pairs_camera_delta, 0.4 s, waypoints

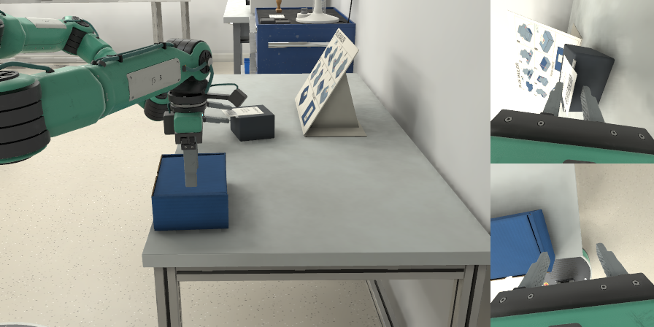R -100 14 1061, 2 93 37, 6 37 -93, 76. L -57 -149 1712, 94 9 32, -20 93 30, 30. Base. Camera 1349, -1 -93 -37

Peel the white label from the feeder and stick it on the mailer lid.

R: position x=+0 y=+0 z=+0 | L: position x=+0 y=+1 z=+1 rotation rx=+0.2 ry=+0.1 rz=-0.4 grip=-30 | base forward=+0 left=+0 turn_left=+0.0
